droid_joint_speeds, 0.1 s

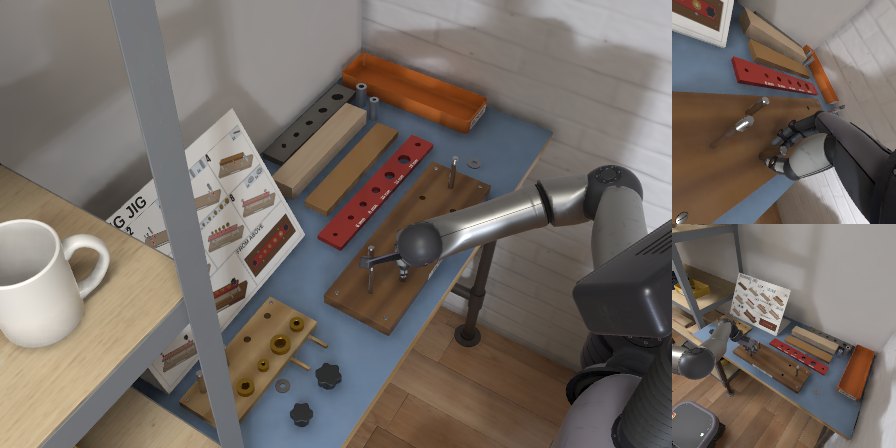R joints 90 82 71 114 46 83 -70, 431 -390 63, 0 0 -100, 36 -93 0, 14, tips 13 25 104, 20 50 105, 5 52 105, -8 36 49. Torso joints 808. Base. Camera 207 437 1113, 27 -62 -74, -92 -40 0

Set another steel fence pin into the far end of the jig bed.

[0.28, -0.34, 0.15, 0.00, 0.27, 0.32, -0.14, 0.72, 0.000, 0.000, 0.000, 0.000, 0.000, 0.000, 0.000, 0.000, 0.000, 0.000, -0.002, 0.013, 0.000, 0.000, 0.000, 0.00]
